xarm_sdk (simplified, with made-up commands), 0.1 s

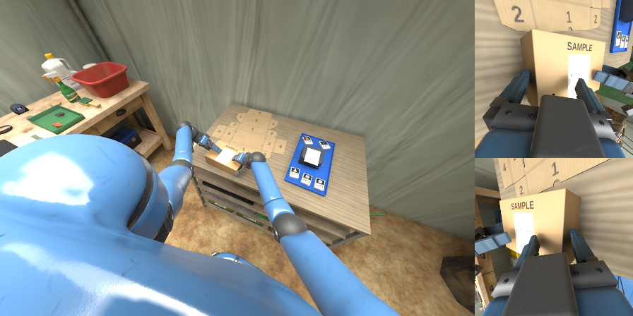R 584 300 878, 30 56 -77, 19 -83 -53, 64. L 584 472 882, 29 -57 -77, -21 -82 53, 94. Base. Head 30 51. Camera 97 38 1607, 54 31 -78, 49 -87 0
right.set_servo_cartesian([583.6, 299.8, 878.2, -145.6, -21.0, -0.7])
right.set_gripper_position(581)
left.set_servo_cartesian([584.4, 471.6, 882.5, 145.4, -20.9, -0.5])
left.set_gripper_position(850)
base.move(0.0, 0.0, 0.0)
head.move(29.5, 51.4)

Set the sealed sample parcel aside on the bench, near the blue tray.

right.set_servo_cartesian([583.8, 302.1, 893.7, -145.2, -21.2, -0.7])
right.set_gripper_position(568)
left.set_servo_cartesian([583.9, 469.1, 897.0, 144.8, -20.9, -0.6])
base.move(0.0, 0.1, 0.0)
